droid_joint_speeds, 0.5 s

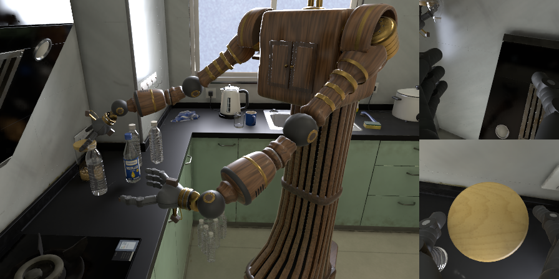R joints 32 36 42 25 -33 97, 693 -699 180, 65 -37 -67, -50 -86 0, 110, tips 0 -65 144, 23 102 130, 0 63 146, -23 102 129. L joints 42 -10 26 -83 56 -27, 737 -92 245, 46 -89 0, 89 46 1, 111, tips 0 65 145, 23 -64 146, 0 -64 147, -23 -63 147. Torso joints 930. Camera 1058 611 714, -60 -70 -39, -76 65 -1

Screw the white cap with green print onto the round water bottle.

[-0.51, 0.25, 0.99, -0.05, -0.49, 0.58, 0.12, 0.000, 0.000, 0.000, 0.000, 0.000, 0.000, 0.000, 0.000, 0.000, 0.000, 0.000, 0.000, 0.02, 0.00, -0.04, 0.02, 0.00, -0.02, 0.11, 0.000, 0.000, 0.000, 0.000, 0.000, 0.000, 0.000, 0.000, 0.000, 0.000, 0.000, 0.000, 0.000]
